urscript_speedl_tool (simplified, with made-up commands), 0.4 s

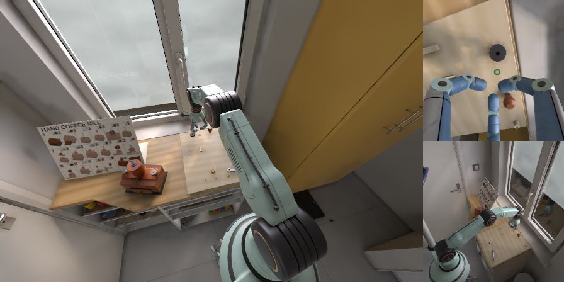R -88 658 665, 0 100 -2, 53 2 85, 20, tips 0 -21 132, 15 8 132, -14 8 131. Base. Camera 733, 0 76 65, 100 0 0

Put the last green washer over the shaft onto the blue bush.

speedl(in_tool([-0.003, 0.019, 0.039, 0.00, 0.00, 0.01]), a=5)
rq_move(217)
set_thumb([0.000, 0.005, 0.002])
set_index([0.006, 0.003, 0.002])
set_middle([-0.008, 0.006, 0.003])
set_base([0.000, 0.000, 0.000])
